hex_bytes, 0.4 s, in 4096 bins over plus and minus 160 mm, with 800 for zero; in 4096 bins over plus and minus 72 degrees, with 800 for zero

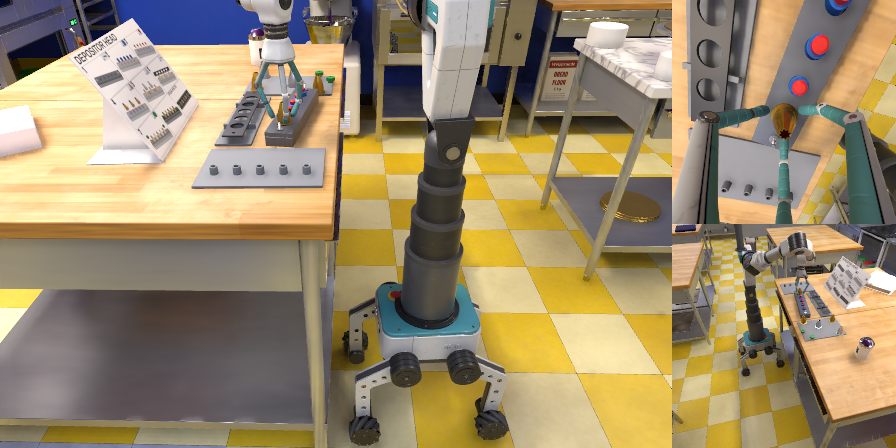R -150 477 1231, 1 100 0, 96 -1 -28, 51, tips 0 -32 199, 28 16 200, -27 16 199. Base. Camera 1438, -1 56 83, 100 2 0

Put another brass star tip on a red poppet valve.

8017FF698800800800B5A800800800800800800800800800800800800
